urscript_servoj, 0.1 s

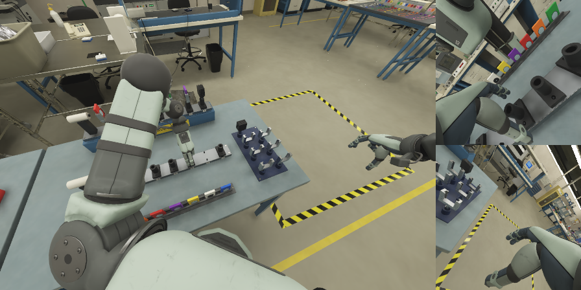R joints 157 48 14 104 28 -19 -59, 524 -331 191, -1 0 -100, 93 36 -1, 73, tips 12 -3 104, 20 82 105, 5 82 105, -9 34 56. L joints 123 4 -32 94 -67 -54 -114, 392 266 62, -2 1 -100, 70 72 -1, 77, tips 12 6 105, 20 -84 106, 6 -84 105, -8 -34 55. Torso joints 713. Base. Head 20 54. Camera 124 23 597, 56 20 -81, 34 -94 0
servoj([2.7471, 0.8446, 0.2397, 1.8133, 0.4835, -0.3233, -1.0339]) # right
rq_move(24) # right
set_thumb([0.012, -0.003, 0.104]) # right
set_index([0.020, 0.082, 0.105]) # right
set_middle([0.005, 0.082, 0.105]) # right
set_ring([-0.009, 0.034, 0.056]) # right
servoj([2.1405, 0.0693, -0.5638, 1.6397, -1.1779, -0.9414, -1.9850]) # left
rq_move(11) # left
set_thumb([0.012, 0.006, 0.105]) # left
set_index([0.020, -0.084, 0.106]) # left
set_middle([0.006, -0.084, 0.105]) # left
set_ring([-0.008, -0.034, 0.055]) # left
set_torso([0.713])
set_base([0.000, 0.000, 0.0000])
set_head([0.3493, 0.9350])

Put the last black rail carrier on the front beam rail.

servoj([2.7461, 0.8442, 0.2401, 1.8125, 0.4831, -0.3235, -1.0338]) # right
set_thumb([0.013, -0.003, 0.104]) # right
set_middle([0.005, 0.083, 0.105]) # right
servoj([2.2205, 0.1513, -0.6099, 1.6788, -1.1794, -0.9441, -1.9109]) # left
rq_move(12) # left
set_base([0.000, 0.000, -0.0001])
